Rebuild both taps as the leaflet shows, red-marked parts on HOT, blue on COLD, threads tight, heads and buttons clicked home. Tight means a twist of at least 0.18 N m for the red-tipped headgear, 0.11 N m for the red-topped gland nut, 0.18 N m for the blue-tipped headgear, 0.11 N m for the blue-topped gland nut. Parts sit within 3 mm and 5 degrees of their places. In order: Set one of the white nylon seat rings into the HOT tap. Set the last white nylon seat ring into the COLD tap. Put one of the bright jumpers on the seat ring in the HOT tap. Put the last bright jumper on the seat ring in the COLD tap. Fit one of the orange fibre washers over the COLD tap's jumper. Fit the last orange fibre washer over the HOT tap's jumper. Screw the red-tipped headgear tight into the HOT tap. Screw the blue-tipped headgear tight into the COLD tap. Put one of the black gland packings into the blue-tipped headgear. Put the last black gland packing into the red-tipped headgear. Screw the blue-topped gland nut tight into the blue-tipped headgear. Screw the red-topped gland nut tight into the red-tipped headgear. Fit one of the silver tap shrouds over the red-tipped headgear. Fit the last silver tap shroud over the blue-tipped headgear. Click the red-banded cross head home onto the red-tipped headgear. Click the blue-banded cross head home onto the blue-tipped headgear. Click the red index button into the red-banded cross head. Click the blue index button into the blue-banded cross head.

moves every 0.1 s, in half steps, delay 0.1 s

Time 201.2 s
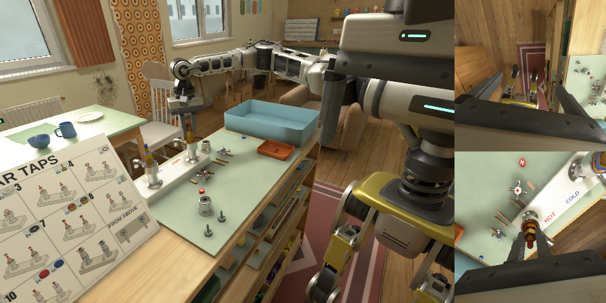C530 R466592441500600500401500484021e534533464 L539536303500600500438500578110e604493273

R500500500500610500500
R500500500500608500500e501506502
R500500500500608500500
R500500500500610500500
R500500500500610500500
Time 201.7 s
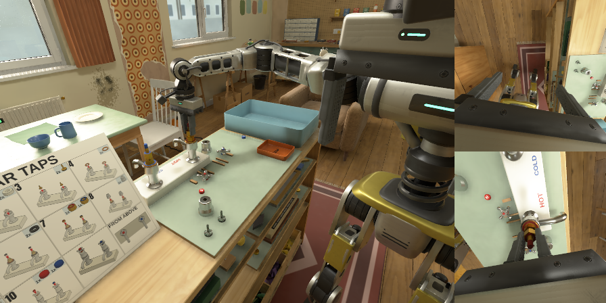C530 R465592441500600500434500575021e534533464 L539536303500600500438500578110e604492273

R500500500500610500500
R500500500500608500500
R502500499500608500500
R502500499500610500500
R502500499500610500500
